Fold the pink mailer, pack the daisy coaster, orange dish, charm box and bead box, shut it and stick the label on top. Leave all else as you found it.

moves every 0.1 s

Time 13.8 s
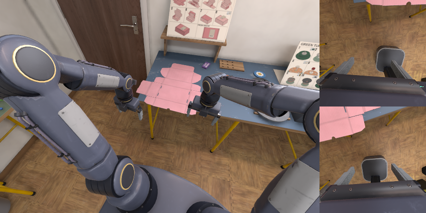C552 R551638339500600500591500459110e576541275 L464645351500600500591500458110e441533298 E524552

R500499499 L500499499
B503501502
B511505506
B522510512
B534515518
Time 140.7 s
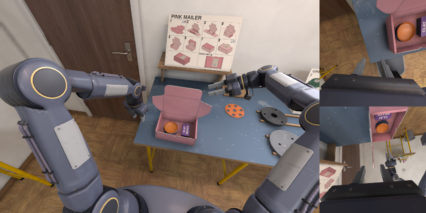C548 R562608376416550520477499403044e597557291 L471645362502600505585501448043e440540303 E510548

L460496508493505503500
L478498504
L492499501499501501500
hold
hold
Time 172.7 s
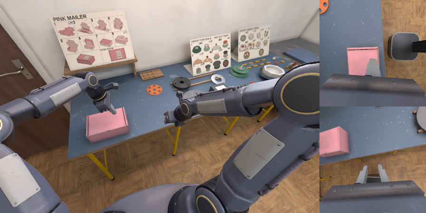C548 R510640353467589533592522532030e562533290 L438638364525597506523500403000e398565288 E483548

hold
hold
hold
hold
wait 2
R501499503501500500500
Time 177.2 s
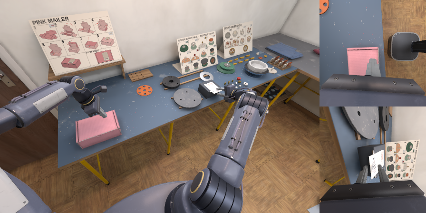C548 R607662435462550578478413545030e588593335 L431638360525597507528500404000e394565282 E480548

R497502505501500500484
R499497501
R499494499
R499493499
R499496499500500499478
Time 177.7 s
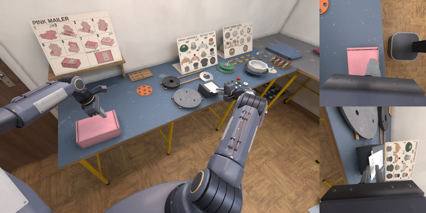C548 R607661436462549578478413544014e588593335 L431638360525597507528500404000e394565282 E480548

hold
hold
R500505498499500500500
hold
hold
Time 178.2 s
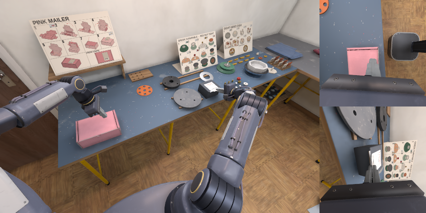C548 R606659437462548579479412543000e588593336 L431638361525597507528500404000e394566283 E480548

R500500498
R500496498
R500489498
R500481498
R500475497
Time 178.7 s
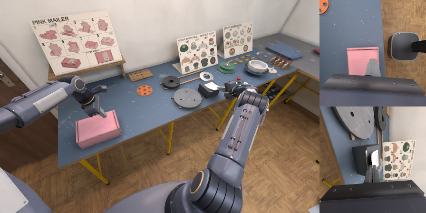C548 R607655436462550578478413544000e587590335 L431638360525597507528500404000e394565282 E480548

R500472495
R502470492
R505470487
R509473480
R512476474
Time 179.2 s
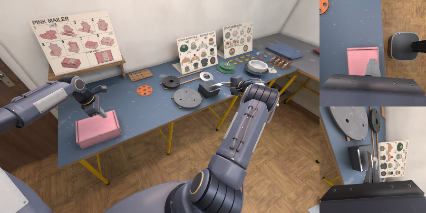C548 R609641430462550578478413545000e586579331 L431638360525597507528500404000e394565282 E480548

R513482471
R512488473
R507494482
R502497493
hold
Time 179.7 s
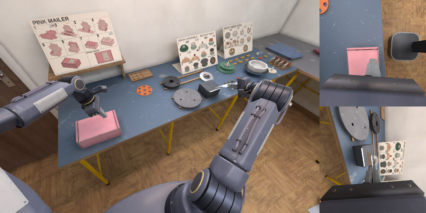C548 R613637422462550578478413544000e588571325 L431638360525597507528500404000e394565282 E480548

hold
hold
hold
R482499493e496487494 L488502499500499500500
R464499487 L475505499500498500500
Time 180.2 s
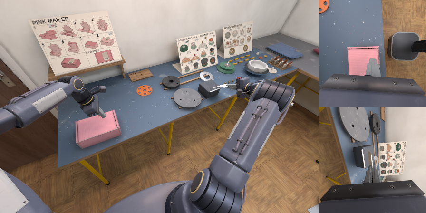C548 R609637420462550578478413545000e587570324 L427639360524597507529500404000e393566282 E480548

R446497483 L462508499500497500500
R441498481500501500500 L459509499500497500500
R438499479 L457510500500497500500
R437500478 L457510500501497500500
R437500479 L457510499501497500500
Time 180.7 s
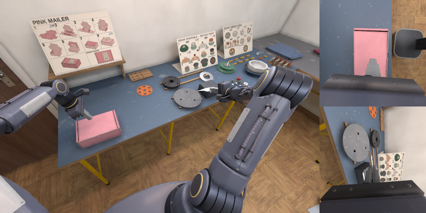C548 R579637411463549579479413545000e579553316 L407644361524597509534500406000e388570279 E480548

R436500479 L457510499500496500500
R437500479 L457510500500496500500
R438500479 L459510500500497500500
R438499480500500500500 L464508500500498500500
R438499480 L473506500500498500500
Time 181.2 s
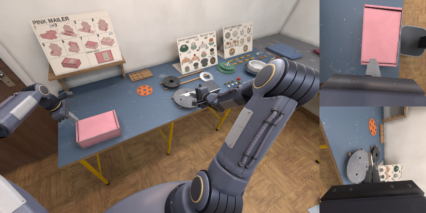C548 R546637401463549579479413545000e572545310 L387649362525596510539499408000e384577279 E480548

R439500480 L485503499
R439500480500501500500
R437500479 L499499499
R437500479
R437500479
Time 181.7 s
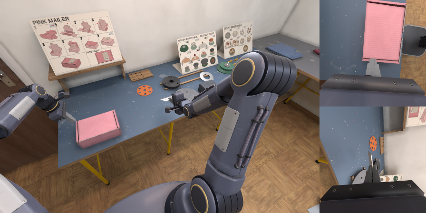C548 R514638391464550579479413545000e557541311 L384650362524596510540500408000e384579280 E480548

R440499480 L501499499
R438499480
R437500480500501500500
R439500480
R437499479
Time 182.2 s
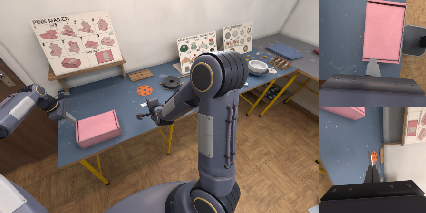C548 R483638381465550579479413545000e533539311 L384650362524597510540500408000e384579280 E480548

R438499479e451504489
R439499480e452506486
R439500480e452508483
R439500480e453509480
R439499480500501500500e455512478
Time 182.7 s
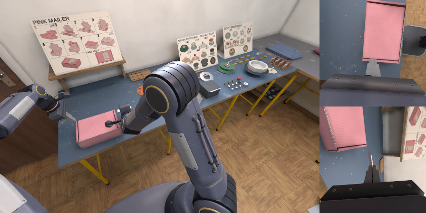C548 R450638371465550579479413545000e508542303 L384650362524596510540500408000e384579280 E480548

R439499479
R439500479
R442500480
R448500482500500501500
R460499486
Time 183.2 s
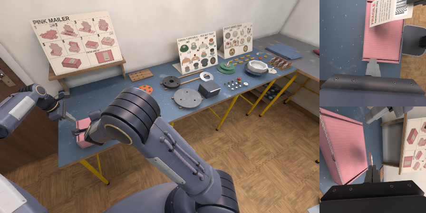C548 R421639362466550580480413545000e489550291 L384650362524596510540500408000e384579280 E480548

R479499493
R494499497
hold
hold
R501499500
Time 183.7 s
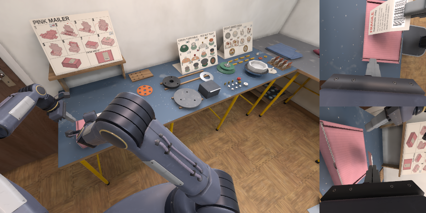C548 R417638361466550580480413545000e486552290 L384650362524596510540500408000e384579280 E480548

hold
hold
L502498499
hold
hold
hold
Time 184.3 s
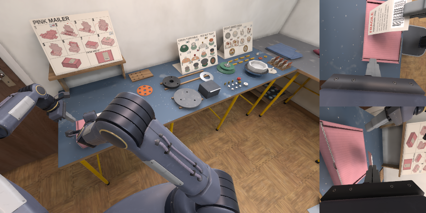C548 R417638361465550580480413545000e486552290 L384649362524596510540500408000e384578280 E480548

R501509499
R501519499
R502523499
R502518499
R503514497
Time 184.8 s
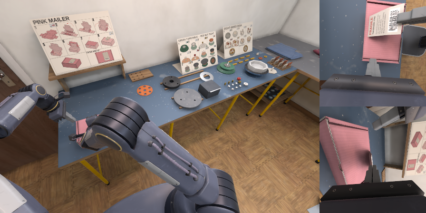C548 R417646361465550580480413545000e482557291 L384649362524596510540500408000e384578280 E480548

R504511495 L504499501
R504510493 L514501505
R504511492 L526502510e505503509
R504512493 L537503515e509503513
R504512494 L543504518e513503517
